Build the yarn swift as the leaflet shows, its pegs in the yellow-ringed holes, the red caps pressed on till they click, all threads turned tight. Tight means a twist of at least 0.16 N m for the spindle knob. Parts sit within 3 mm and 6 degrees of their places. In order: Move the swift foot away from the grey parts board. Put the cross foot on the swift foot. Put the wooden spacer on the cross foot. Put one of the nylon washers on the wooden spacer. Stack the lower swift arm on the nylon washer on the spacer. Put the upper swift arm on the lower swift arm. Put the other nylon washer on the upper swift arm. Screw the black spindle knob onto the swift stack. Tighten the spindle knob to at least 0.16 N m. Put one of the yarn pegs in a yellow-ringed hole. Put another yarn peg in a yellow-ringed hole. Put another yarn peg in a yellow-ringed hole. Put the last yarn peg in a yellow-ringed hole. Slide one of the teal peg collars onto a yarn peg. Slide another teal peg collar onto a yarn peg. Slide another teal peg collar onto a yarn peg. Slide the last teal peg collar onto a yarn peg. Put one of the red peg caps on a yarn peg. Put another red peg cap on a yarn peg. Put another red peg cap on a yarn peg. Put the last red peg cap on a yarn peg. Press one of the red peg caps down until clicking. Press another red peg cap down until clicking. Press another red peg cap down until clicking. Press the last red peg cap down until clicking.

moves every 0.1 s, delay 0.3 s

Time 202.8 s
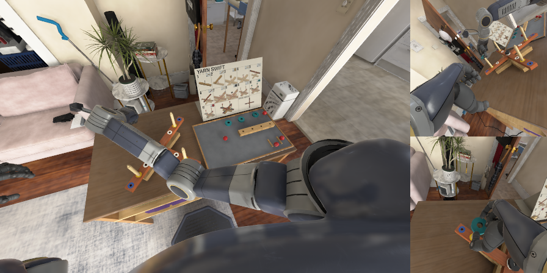C556 R409623349462592509520499598021t517522607i517571608m506545566r490542558l479541553e489602280 L362606278521591535452541422056t515489625i521418626m504418625r487417622l473416609e391595194 E481556

R502506499
hold
hold
R501508499
R501518499
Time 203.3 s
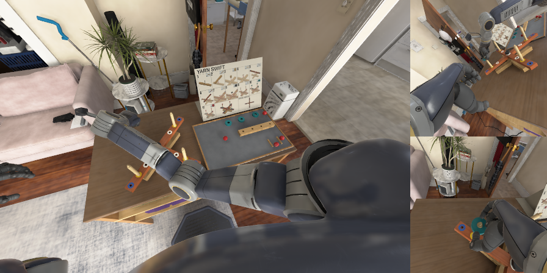C556 R409627349462592509520499598021t517522607i517571608m506545566r490542558l479541553e490604280 L362606278521591535452541422056t515489625i521418626m504418625r487417622l473416609e391595194 E481556

R501528499
R501532500
R501532500501500501500
R501528499t500501499i500497499m500500501r500500501l500500501
R501520499t500501500i500499500r500500501l500500501
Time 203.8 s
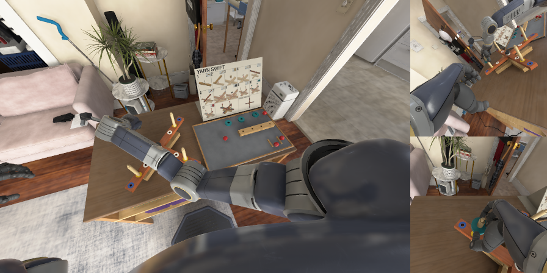C556 R409634349462592509520499598021t517522607i517571608m506545566r490542558l479541553e491605280 L362606278521591535452541422056t515489625i521418626m504418625r487417622l473416609e391595194 E481556

R501513499t500499500i500501500m500500499r500500499l500500499
R501506499t500498500i500502500m500500499r500500499l500500499
Rt498496500i500503500
Rt499496501i500504500
Rt499494503i499507503m500499504r500500502l501499502
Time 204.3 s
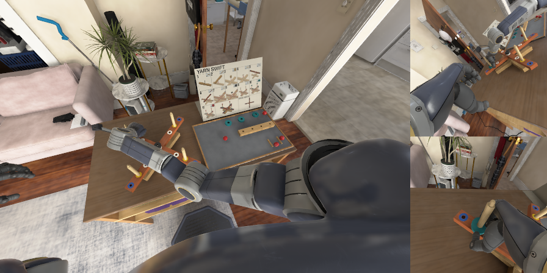C556 R409647349461592509520498598022t517521607i517572608m506545566r490542559l478541554e493608280 L362606278521591535452541422056t515489625i521418626m504418625r487417622l473416609e391595194 E481556

Rm500500506r500500504l501499504
Ri499503501m500500506l500499503
Rm500500504r500500503l500500503
Rm500499503l500500502
R501499500i500499500r500498504l500499503
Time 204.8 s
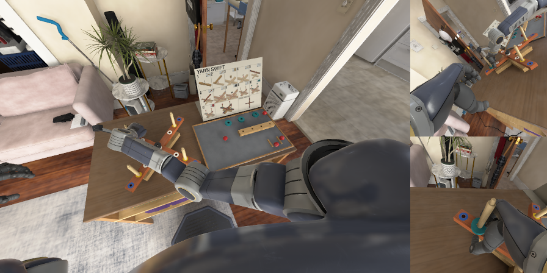C556 R409648349461592509520498598033t516514609i516580611m506544569r490542560l479540555e493608280 L362606278521591535452541422056t515489625i521418626m504418625r487417622l473416609e391595194 E481556

R501490500t500503500i500496500m499500500r500499502l500499501
R501479500t500502498i500499498m500500501r500499502l501500501
R501464499t500502500i500498499m500501500
R502452499t500504499i500496498m500500497r500500498l500501498
R503444500t500499499i500501499m501500500r499500500l500500501
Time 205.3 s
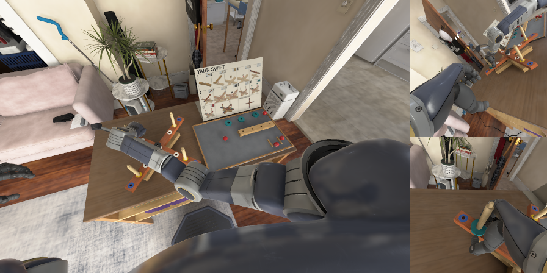C556 R409644349461592510520498598031t516515609i516578610m506543574r490540565l478539559e493608280 L362606278521591535452541422056t515489625i521418626m504418625r487417622l473416609e391595194 E481556

R507441501m500500501r500500501l500500501
R519445504m500500502e490486502
R533455509499501500500e496494502
R546475513499502500500
R556495516500503500500
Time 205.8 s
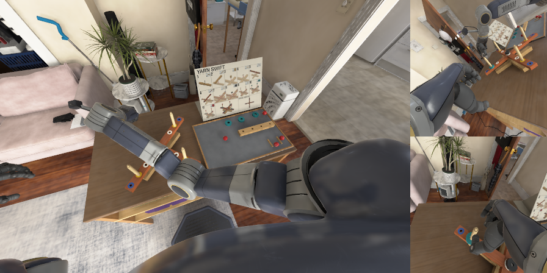C556 R411616350461592510520498598031t516515608i516579608m506544574r490540566l479539560e489602281 L362607278521591535452541422056t515489625i521418626m504418625r487417622l473416609e391595194 E481556

R559510517
R558518516500502499500
R558521516499503499500
R557521516
R557521516500502500500
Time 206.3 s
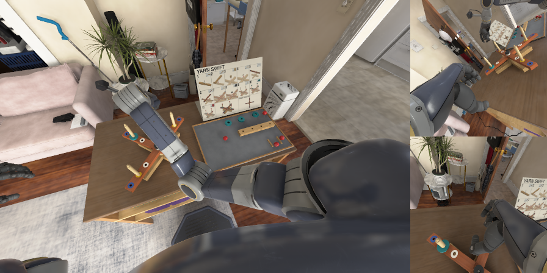C556 R438609358461592510523499597032t516515608i516579608m506544574r490540566l479539560e496610281 L362606278521591535452541422056t515489625i521418626m504418625r487417622l473416609e390595194 E481556

R557521516500503500500
R558522516
R558522516500502500500
R557521516500503500500
R557520515
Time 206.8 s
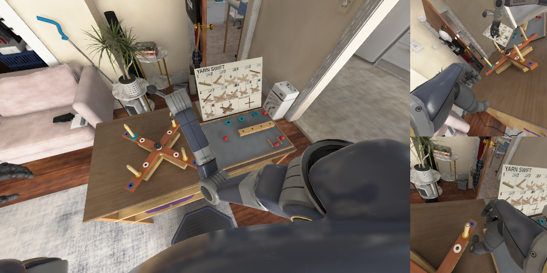C556 R469620367462592511528500596032t516515608i516579608m506544574r490540566l479539560e511622281 L361606278521591535452541422056t515489625i521418626m504418625r487417622l473416609e390595194 E481556

R557521515500502500500
R557521516500503500500
R557521516500503500500e508501504
R557522516500502500500
R556523515500502500500
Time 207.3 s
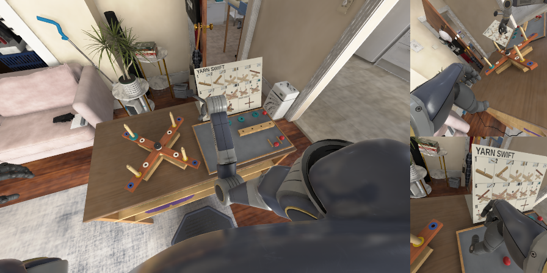C556 R500631376462592513532500595032t516515608i516579608m506544574r490540566l479539560e524628279 L361606278521591535452541422056t515489625i521418626m504418625r487417622l473416609e390595194 E481556

R554525515500502500500
R546530513500502500500
R536533509500502500500
R520530504
R506524501
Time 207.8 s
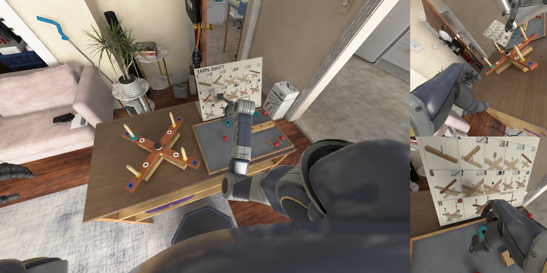C556 R530644385463592513535501594032t516515608i516579608m506544574r490540566l479539560e530629281 L361606278521591535452541422056t515489625i521418626m504418625r487417622l473416609e390595194 E481556

R501514499
hold
hold
hold
R501501500
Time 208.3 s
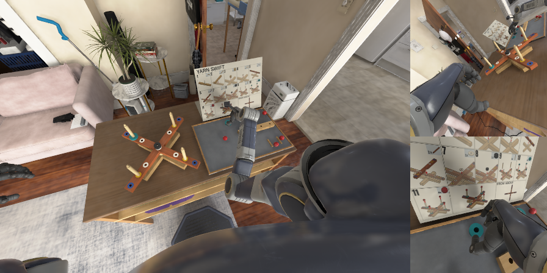C556 R537656386463592514536501593032t516515608i516579608m506544574r490540566l479539560e533630280 L361606278521591535452541422056t515489625i521418626m504418625r487417622l473416609e390595194 E481556

hold
R501504500
R501511500
R501517500
R501519500
R501518500t501505499i501495500
R501515500
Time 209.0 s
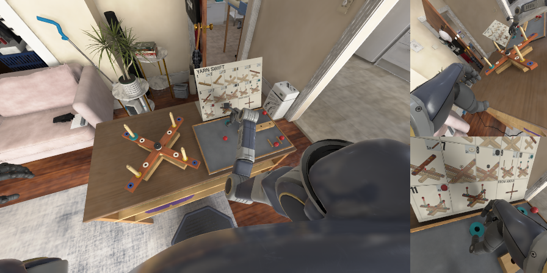C556 R536659387463592514537501593032t516515608i516579608m506544574r490540566l479539560e533630280 L361606278521591535452541422056t515489625i521418626m504418625r487417622l473416609e390595194 E481556

R501510499
Rt500504500i500495500
Ri500495500
Ri500495500
Rt500499499i500499499
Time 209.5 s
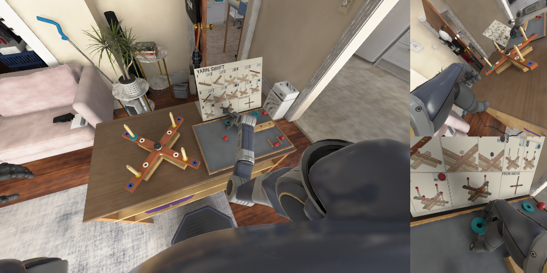C556 R536666387463592514537500593025t516519607i517574608m506544574r490540566l479539560e534631278 L361606278521591535452541422056t515489625i521418626m504418625r487417622l473416609e390595194 E481556

Rt500502498i501497498m500500498r500500498l500500498
Rt500505498i501495497m500500497r500500497
R501501500i501495498m500500497r500500497l501500497
Rt500504500i500495500m500500497r500500497
Rt500502500i500497500m500500497r500500497l501500498
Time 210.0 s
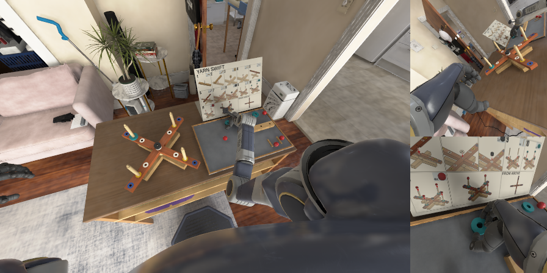C556 R536666387463592514537501593022t516521606i517571607m506544573r490540565l479539559e534631278 L361606278521591535452541422056t515489625i521418626m504418625r487417622l473416609e390595194 E481556

Rm500500497r500500497l500500498
Rm500500497r500501498
R501502501l500501499
hold
Rr499501499l500501499
Rt500503499i500496499
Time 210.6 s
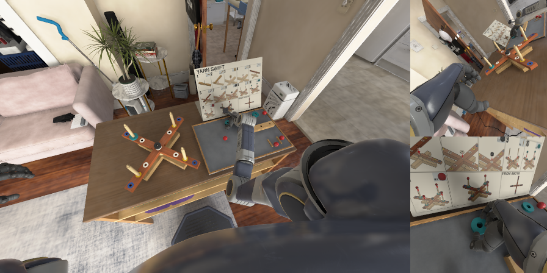C556 R536666387463592514537501593021t516521607i517571608m506544568r491540560l479540555e534631279 L361606278521591535452541422056t515489625i521418626m504418625r487417622l473416609e390595194 E481556

R501501500t501504499i501495499m500501498r500501498l500500498
R501495500i501494498r500501498l500501498
R500487499t500505499m500501498r500501498
R495477495500498500500t500503499i501496499m500500498
R490470491500495500500t499502499i500497499m500499500
R480467483500491500500m500499501r500500501l501499501
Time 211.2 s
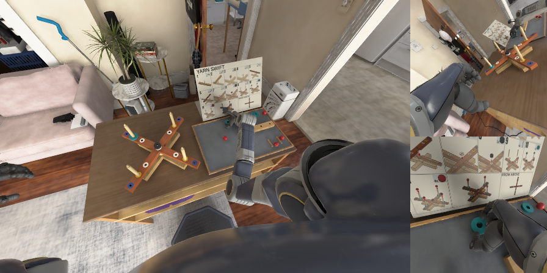C556 R536665387463592514537501593021t517521607i517571608m506545565r490542558l478541552e533631279 L361606278521591535452541422056t515489625i521418626m504418625r487417622l473416609e390595194 E481556

R469467476500488500500m500500502
R463471471500486500500t500502499
R459476468499484500500i501495499
R458479466499482501500t500503499i501495498m500500499
R457481466500482501500t500504499i501494498m500500498r500500499l500501499
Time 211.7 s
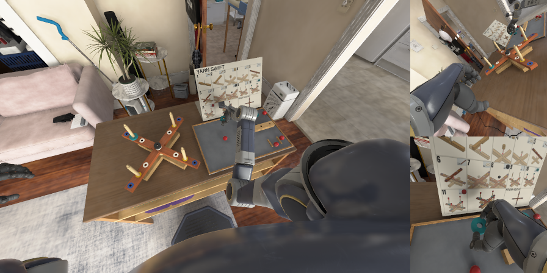C556 R525647378462592509523500597021t516522607i517571608m506544565r490542558l479541553e533631277 L361606278521591535452541422056t515489625i521418626m504418625r487417622l473416609e390595194 E481556

R457482466500482500500t500505499r500501498
R457483466499483500500i501493498
R457482466499483501500m500501499l500500499e489497503
R457482467499482501500
R456482467500482500500
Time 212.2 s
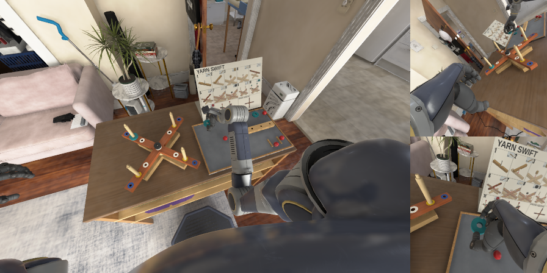C556 R501635360462592496491500600021t517522607i517571608m506544564r490543557l478542552e535633271 L361606278521591535452541422056t515489625i521418626m504418625r487417622l473416609e390595194 E481556

R457482466500483500500
R457481466499483501500
R457481466499483501500
R457482466500483500500
R457482466500483500500i501494498
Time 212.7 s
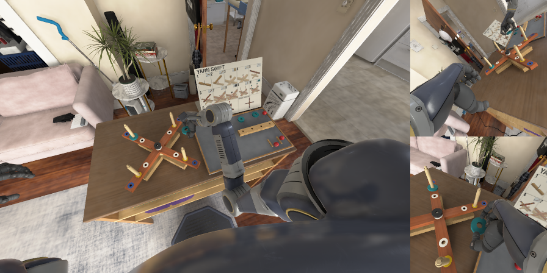C556 R477625341465592484459501591022t517522607i517571608m506545563r490543556l478542551e530632272 L361607278521591535452541422056t515489625i521418626m504418625r487417622l473416609e390595194 E481556

R457482467499483501500
R457482467499483501500i501493498
R457483466500483500500i501494498
R458487466500483500500t500502499i500496499e469483504
R463498470500485501500i500497499m500499501r500499501l500500501
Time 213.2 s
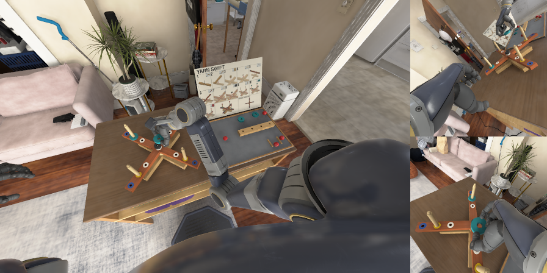C556 R452614322472592472432501573022t517522607i517571608m506545563r490543556l478542551e520627277 L361607278521591535452541422056t515489625i521418626m504418625r487417622l473416609e390595194 E481556

R471509476500489501500m500499502r500499502l501499502
R485516487500494501500i501496499m500499502
R497518496t500503499
R502512499t500502499r499500499
R502505500r499500500
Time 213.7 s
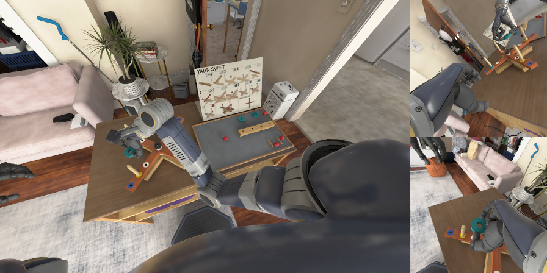C556 R433613307481592466415501553021t517522607i517571608m506544565r490542558l479541553e509622278 L362606278521591535452541422056t515489625i521418626m504418625r487417622l473416609e391595194 E481556

Rm500500501
Rr500500501
R501501498l500500501
R498502494
R495503488
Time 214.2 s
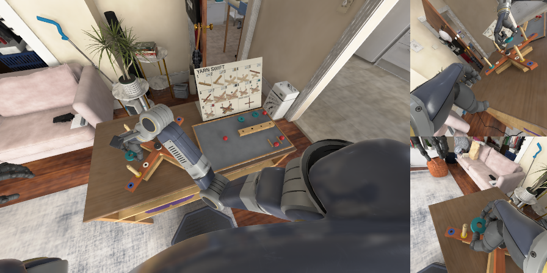C556 R432617306480592466415501552021t517522606i517571608m506544566r490542558l479541553e511623276 L361606278521591535452541422056t515489625i521418626m504418625r487417622l473416609e390595194 E481556

R492504484501500501500
R491505483502500501500
R495509487
R499511494
R501511498
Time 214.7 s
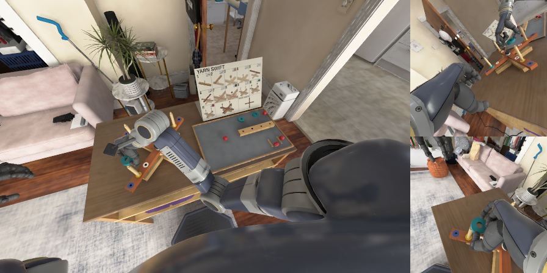C556 R429618301479592467415500552021t517522606i517571608m506544566r490542559l478541554e512624274 L362606278521591535452541422056t515489625i521418626m504418625r487417622l473416609e390595194 E481556

R501511500
R501510500
R501509499
R501510499
R502509499
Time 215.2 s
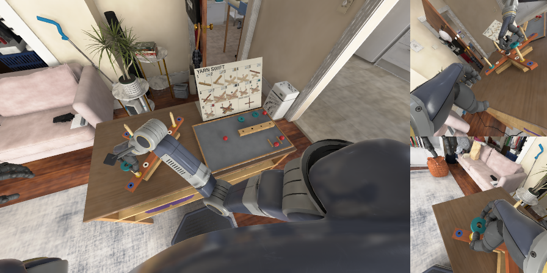C556 R428623299479592467415499552021t517522606i517571608m506544566r490542559l478541554e514626272 L362606278521591535452541422056t515489625i521418626m504418625r487417622l473416609e390595194 E481556

R502506500
R501502500
hold
hold
hold
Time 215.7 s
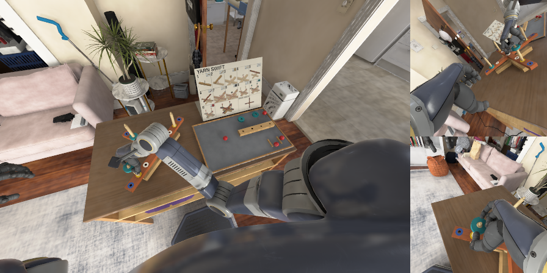C556 R428627299479592467415499552021t517522606i517571608m506544566r490542559l478541554e517627272 L361606278521591535452541422056t515489625i521418626m504418625r487417622l473416609e390595194 E481556

hold
R501500499
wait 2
R502509499
R502519499
R502528499500500501500
R502533499
R502533499
R502529499500500501500t500501500i500497499
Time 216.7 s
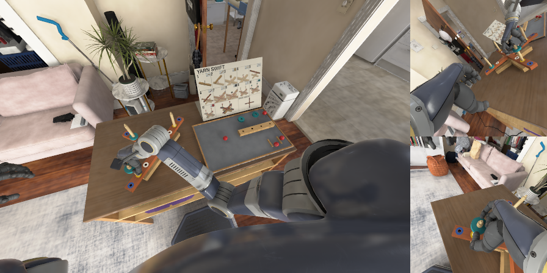C556 R428629299479592467415499552021t517522606i517571608m506544566r490542559l478541554e519628271 L362606278521591535452541422056t515489625i521418626m504418625r487417622l473416609e390595194 E481556

R501521499i500499500
R501513500t500499500i500501500
R501507499t500498500i500502500
Rt498496500i500503500
Rt499496500i500504500
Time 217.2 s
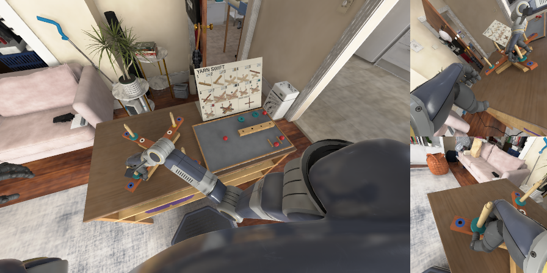C556 R428646299478592467415498552022t517521607i517572608m506544566r490542559l478541554e526631268 L361606278521591535452541422056t515489625i521418626m504418625r487417622l473416609e390595194 E481556

Rt499494502i499507502m500500504r500499503l500499502
Rm500500506r500499505l501498503
Rt500497502m500500506
Rr500499503l501499502
Ri499500500m500500502r500500502l500500502
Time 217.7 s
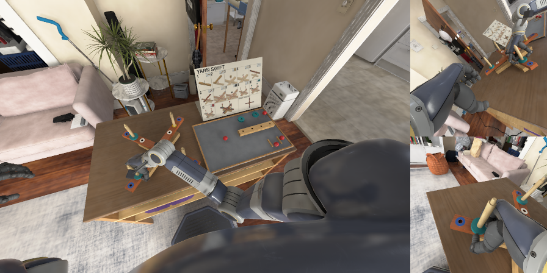C556 R428648299478592467415498552030t515516607i517578609m506544567r490542560l478540554e526631268 L361606278521591535452541422056t515489625i521418626m504418625r487417622l473416609e390595194 E481556

R501499500t500501500i500499500r500500502l500501502
R501491500t500504499i500496499m500499500r500500501l500501501
R501480500t500501499i500499500m500500501l500500501
R501466499t500503499i500498499m500500499
R502454499t500500499i500501499m500500501
